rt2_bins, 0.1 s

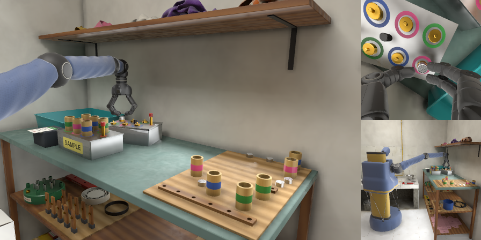R 851 -946 120, 0 -1 -100, 53 85 -1, 23, tips 0 -24 159, 15 22 160, -15 22 160. Base. Camera -522 -526 372, 85 -49 -19, -50 -87 2

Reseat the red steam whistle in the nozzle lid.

0 115 121 133 128 128 122 213 128 128 128 128 128 128 128 128 128 128 128 128
